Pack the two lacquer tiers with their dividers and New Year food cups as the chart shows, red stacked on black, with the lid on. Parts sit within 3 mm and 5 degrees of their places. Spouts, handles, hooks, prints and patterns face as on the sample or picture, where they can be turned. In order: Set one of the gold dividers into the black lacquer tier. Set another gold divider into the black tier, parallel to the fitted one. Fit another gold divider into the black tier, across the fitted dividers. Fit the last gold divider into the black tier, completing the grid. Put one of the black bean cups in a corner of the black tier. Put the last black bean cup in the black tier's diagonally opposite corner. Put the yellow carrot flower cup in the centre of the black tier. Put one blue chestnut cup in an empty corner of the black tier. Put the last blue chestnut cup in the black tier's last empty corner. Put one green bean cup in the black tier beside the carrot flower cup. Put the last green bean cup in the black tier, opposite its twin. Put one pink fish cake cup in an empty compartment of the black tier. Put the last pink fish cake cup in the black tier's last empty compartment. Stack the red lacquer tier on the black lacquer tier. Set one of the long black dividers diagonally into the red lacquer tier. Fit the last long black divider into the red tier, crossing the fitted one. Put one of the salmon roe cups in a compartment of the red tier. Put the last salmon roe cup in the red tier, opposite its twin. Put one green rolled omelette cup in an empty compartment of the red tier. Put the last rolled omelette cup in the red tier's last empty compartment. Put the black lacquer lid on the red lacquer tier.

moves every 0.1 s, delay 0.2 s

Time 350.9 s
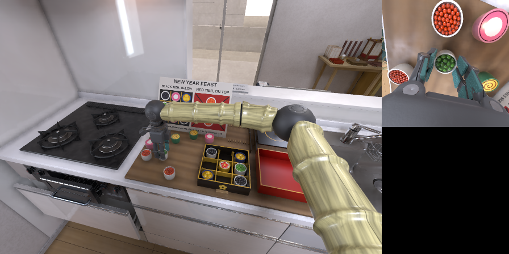C537 R464647395501600500521499598048e578577357

R501478500
R505470499
R514464495e516483496
R524463492e527483493
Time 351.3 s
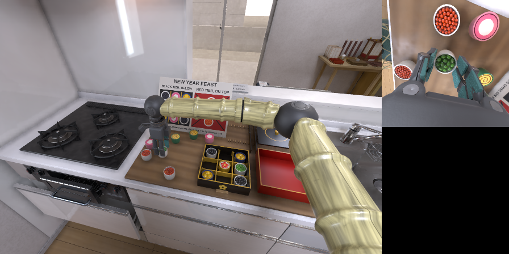C537 R465639395501600501521499598048e579571356

R536469490e536484490
R543479487e543489487
R547487486e545494485
R548494486e546498483
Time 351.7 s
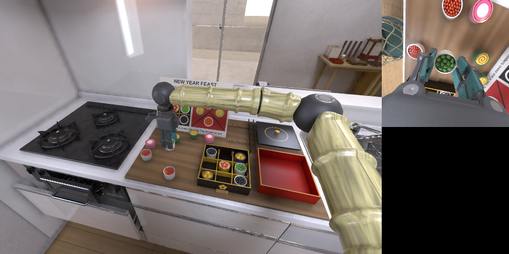C537 R479625391500600501521499598048e594565352

R549499485
R550502485
R550504485
R548507486e543507476
